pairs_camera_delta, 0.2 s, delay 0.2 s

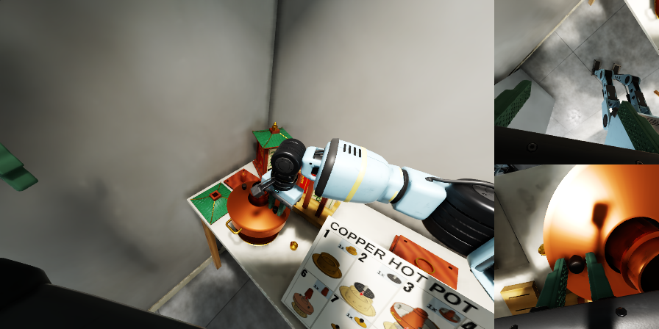R 92 140 527, -3 76 65, -70 -49 53, 24. L -355 12 225, 0 78 62, 98 12 -16, 110. Base. Camera 615, 0 -79 -62

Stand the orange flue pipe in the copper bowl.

R: position x=+0 y=-24 z=-19 | L: position x=+0 y=+0 z=+0 | base forward=+0 left=+0 turn_left=+0.0
